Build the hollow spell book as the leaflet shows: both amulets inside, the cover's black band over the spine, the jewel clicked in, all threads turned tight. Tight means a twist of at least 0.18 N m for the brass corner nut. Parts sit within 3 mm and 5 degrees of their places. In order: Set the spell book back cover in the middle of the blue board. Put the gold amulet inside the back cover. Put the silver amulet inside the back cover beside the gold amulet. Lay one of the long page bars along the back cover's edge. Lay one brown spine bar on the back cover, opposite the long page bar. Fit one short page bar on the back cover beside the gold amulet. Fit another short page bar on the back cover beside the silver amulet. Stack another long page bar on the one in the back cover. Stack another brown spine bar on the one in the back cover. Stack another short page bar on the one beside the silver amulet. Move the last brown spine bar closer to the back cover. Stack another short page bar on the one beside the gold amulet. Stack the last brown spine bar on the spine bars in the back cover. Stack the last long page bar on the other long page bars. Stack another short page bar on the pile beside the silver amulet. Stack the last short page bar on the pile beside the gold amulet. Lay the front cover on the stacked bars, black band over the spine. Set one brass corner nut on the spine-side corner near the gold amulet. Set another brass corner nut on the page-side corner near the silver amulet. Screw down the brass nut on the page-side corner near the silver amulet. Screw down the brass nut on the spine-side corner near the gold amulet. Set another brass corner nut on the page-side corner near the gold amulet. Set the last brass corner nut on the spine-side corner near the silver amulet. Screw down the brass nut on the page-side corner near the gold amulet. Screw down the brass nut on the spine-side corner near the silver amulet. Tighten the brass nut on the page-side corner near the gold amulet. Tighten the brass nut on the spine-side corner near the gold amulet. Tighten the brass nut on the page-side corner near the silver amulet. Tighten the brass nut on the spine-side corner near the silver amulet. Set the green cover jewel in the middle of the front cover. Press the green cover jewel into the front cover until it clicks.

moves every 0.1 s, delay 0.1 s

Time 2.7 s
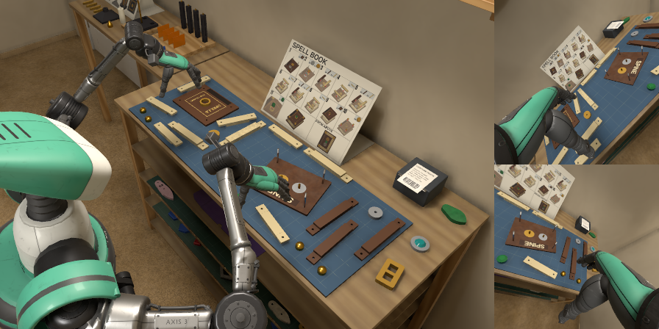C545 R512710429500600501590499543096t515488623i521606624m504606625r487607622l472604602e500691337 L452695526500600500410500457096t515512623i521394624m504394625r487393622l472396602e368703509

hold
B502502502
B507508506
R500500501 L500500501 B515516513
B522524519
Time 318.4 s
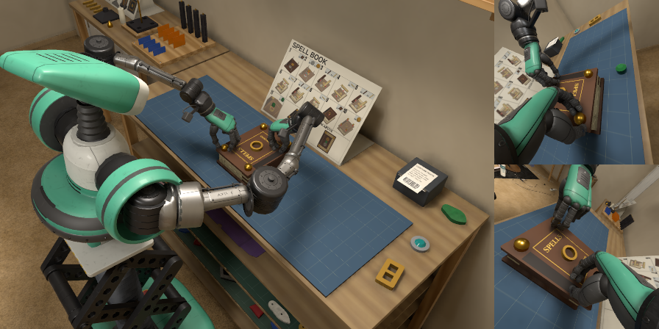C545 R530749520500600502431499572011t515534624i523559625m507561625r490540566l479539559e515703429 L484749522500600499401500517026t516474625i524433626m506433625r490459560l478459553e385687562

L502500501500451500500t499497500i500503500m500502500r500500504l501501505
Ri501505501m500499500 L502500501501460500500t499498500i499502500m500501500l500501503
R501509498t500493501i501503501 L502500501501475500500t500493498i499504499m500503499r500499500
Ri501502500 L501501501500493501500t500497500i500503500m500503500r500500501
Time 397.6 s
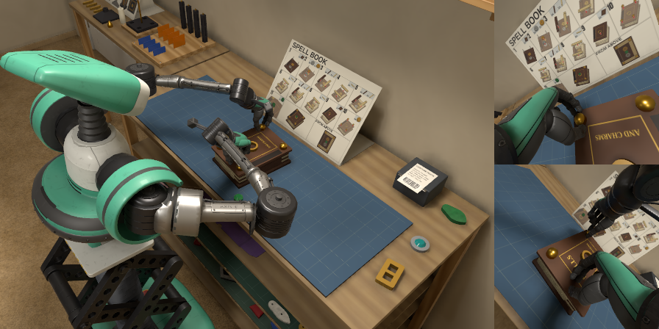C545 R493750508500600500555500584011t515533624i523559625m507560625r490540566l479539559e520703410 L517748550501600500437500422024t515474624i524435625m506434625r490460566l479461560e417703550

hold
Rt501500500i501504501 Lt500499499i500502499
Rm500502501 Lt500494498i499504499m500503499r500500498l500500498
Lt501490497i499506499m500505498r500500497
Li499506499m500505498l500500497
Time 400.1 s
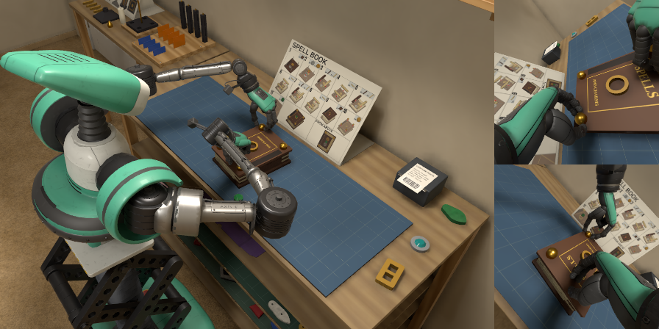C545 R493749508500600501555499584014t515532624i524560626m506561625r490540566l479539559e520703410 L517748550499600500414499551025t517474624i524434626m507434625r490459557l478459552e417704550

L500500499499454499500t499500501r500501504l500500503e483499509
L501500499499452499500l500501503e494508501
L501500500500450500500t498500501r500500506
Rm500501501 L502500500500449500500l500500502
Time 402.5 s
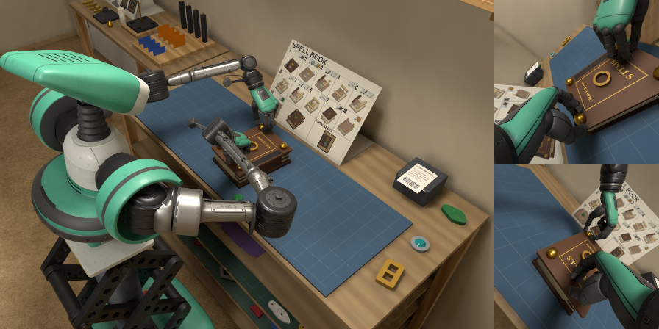C545 R493750508500600500555500584012t515533624i523560625m506560625r490540566l479539559e519703411 L517748549500600500439500579024t517473624i524435626m506434625r491460560l479461555e428702541

Ri501501501 L501500500499494500500t499501500i500498500r500500502l500500502
L500500500499486499500
L499501500500473499500m500499500r500500502e466511525
L500500500500459500500r500500502l500500502
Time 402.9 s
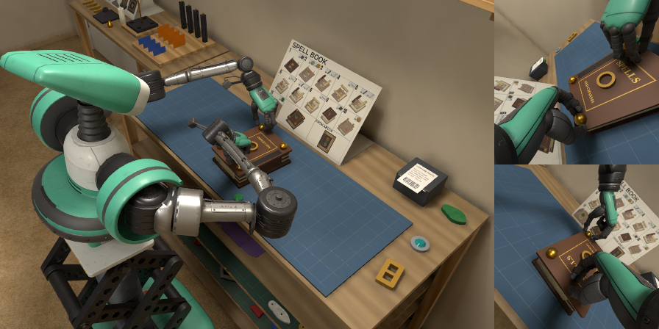C545 R493749508500600501555499584012t515533624i524560626m506560625r490540566l479539559e519703410 L517748550501600500428501569026t516474624i523433626m506433625r491460562l478461556e424705544

Rt499500500 L500501500500453500500t499500500
Ri501503501 L500500499500453499500r500500502
L500500498500452499500l501500502e485511505
Ri501503500 L501499498500450499500m500500501r499500502e498515497
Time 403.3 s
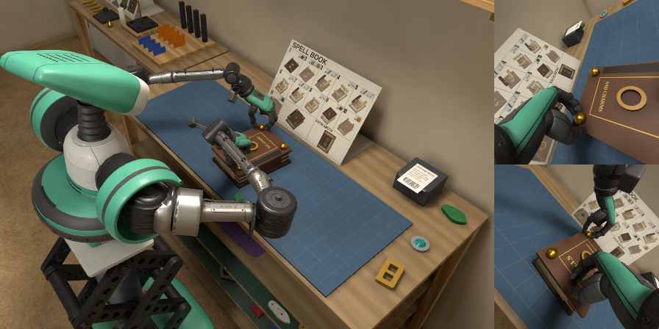C545 R493749508500600501555499584011t515534624i524559626m506560625r490540566l479539559e519703410 L517749550500600501400500509027t515474624i523433626m506433625r491460564l478461558e410706553

L502500500500448500500
L502500500500448500500r500499501
L501500500500455500500
Ri500502501m500502501 L501501500501468500500
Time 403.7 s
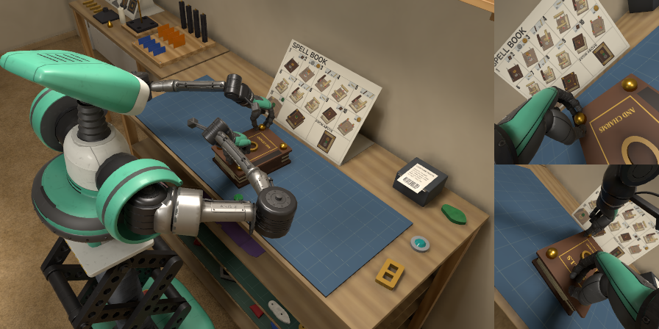C545 R493749508500600500555500584012t515534624i524561625m506560625r490540566l479539559e519703410 L517749549501600500421501439027t515474624i523433626m506432626r490460566l479461560e412710551

L501501501501482501500t500495500i500506500m500506500
L500501500500493501500
Ri500502501 Lt500498500i500506500m500506500
Rt500499500 Li500502499m500502499
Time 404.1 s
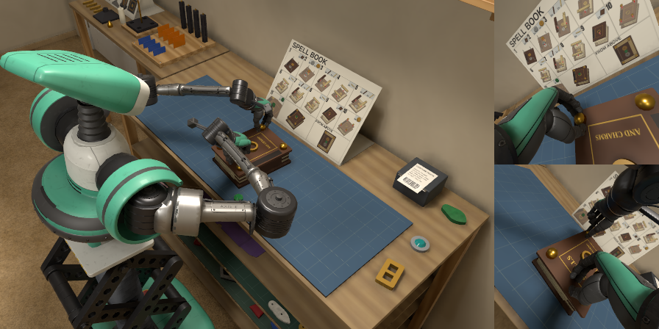C545 R493749508500600500555500584012t515534624i524561625m506560625r490540566l479539559e519703410 L517749549501600501437501423021t515472625i524436626m506436626r490460566l479461560e417711548

Lt501486496i499508497m500507496r500500499l500500499
Ri500502501 Lt503473490i498513495m500513494r500500497l500500497
Lt504465485i497518493m499517492
Lr500500497l501500497
Lr500500497l501499498
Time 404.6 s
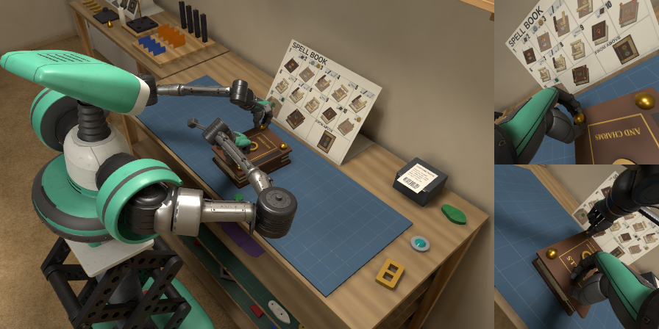C545 R493749508500600501555499584012t514533624i524560625m506560625r490540566l479539559e519703410 L517749549500600501436501423017t515470624i524438625m505438625r491460563l479461557e417711548

Ll501499498
Lr499500497l500500498
Ri500503500
Rt501500500 L501499501r500499497l500500498
hold
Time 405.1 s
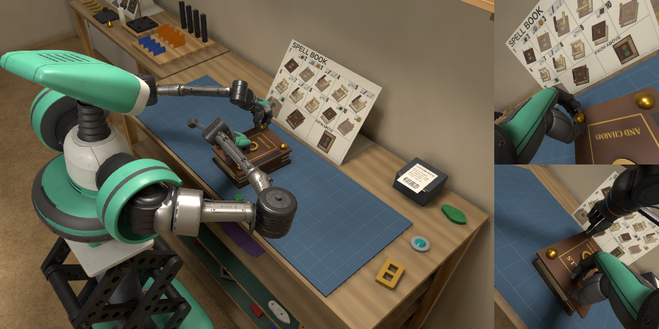C545 R493750508500600501555499584012t515533624i524561625m506560625r490540566l479539559e519703410 L517749549500600501437501423016t516470624i524438625m504439625r490460559l479460554e417711548

hold
Ri500502501 L501499501500506500500t503467486r499499498l500499498
L501498501500511500500
L501498501500512500500
L501499501500512500500t502467485r500498499l500499499
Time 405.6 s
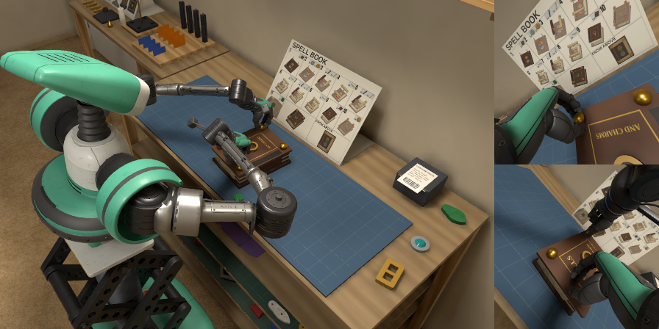C545 R493750508500600500555500584012t515533624i523561625m506560625r490540566l479539559e519703410 L517749549500600501431501428016t516470624i524438625m504439625r490458556l478459551e416711548

L501499501500512500500
L500498501500512500500
Rm501502501 L500498501499512500500e493496506
Rt501499501i501501501 L501499501499513500500
